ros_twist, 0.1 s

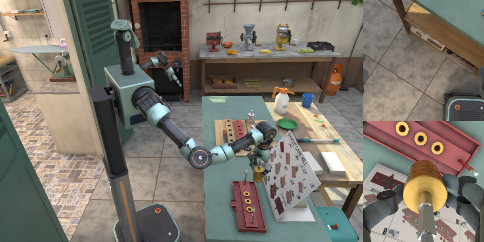R 490 -545 231, 0 0 -100, 1 100 0, 39, tips 0 -28 145, 12 28 146, -12 28 146. L 541 487 311, 44 0 -90, 0 -100 0, 126, tips 0 75 145, 12 -74 147, -12 -74 147. Base. Camera -232 -1189 1100, 37 76 -53, 89 -45 -4

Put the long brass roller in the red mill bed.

right_twist: {linear: {x: 0.003, y: 0.002, z: -0.001}, angular: {x: 0.00, y: 0.00, z: 0.00}}
right_gripper: {position: 0.024}
right_thumb: {thumb_x: 0.000, thumb_y: 0.000, thumb_z: 0.000}
right_index: {index_x: 0.000, index_y: 0.000, index_z: 0.000}
right_middle: {middle_x: 0.000, middle_y: 0.000, middle_z: 0.000}
left_twist: {linear: {x: 0.004, y: 0.002, z: -0.002}, angular: {x: 0.00, y: 0.00, z: 0.00}}
left_gripper: {position: 0.126}
left_thumb: {thumb_x: 0.000, thumb_y: 0.000, thumb_z: 0.000}
left_index: {index_x: 0.000, index_y: 0.000, index_z: 0.000}
left_middle: {middle_x: 0.000, middle_y: 0.000, middle_z: 0.000}
cmd_vel: {linear: {x: 0.000, y: 0.000}, angular: {z: 0.00}}
